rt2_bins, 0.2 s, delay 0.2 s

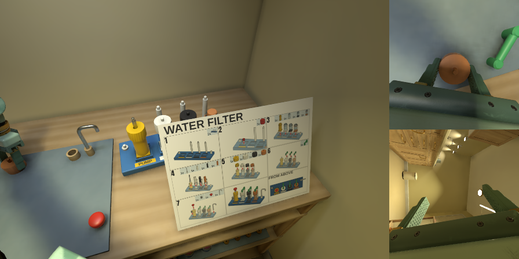R -191 -203 744, -79 54 29, 0 -47 88, 110. L 273 726 892, -27 -2 -96, -7 100 0, 55. Base. Camera 126 27 1425, 67 23 -71, 33 -94 0

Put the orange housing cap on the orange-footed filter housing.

0 128 128 128 128 128 128 0 148 105 152 129 128 143 148 128 128 128
